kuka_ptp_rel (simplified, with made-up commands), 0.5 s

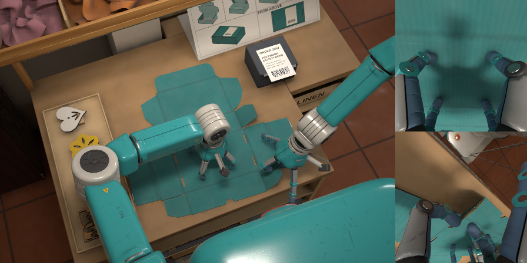R joints 105 42 -124 127 67 -24 24, 317 -94 33, 1 34 -94, 2 94 34, 18, tips 0 -10 100, 96 0 108, 0 22 111, -96 0 108. L joints 77 28 -83 95 -102 78 -141, 411 52 14, 1 -1 -100, -72 69 -1, 99, tips 0 58 123, 56 0 122, 0 -54 123, -61 0 123. Torso joints 469. Base. Camera -56 225 1168, 43 -13 -89, -33 -94 -2

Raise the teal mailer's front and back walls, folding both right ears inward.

R: PTP_REL {A1 -5.08, A2 6.96, A3 3.76, A4 1.90, A5 -7.85, A6 6.02, A7 0.86}
R: GRIP(28.9)
R: SET_thumb({thumb_x 0.0, thumb_y -12.4, thumb_z 10.5})
L: GRIP(100.3)
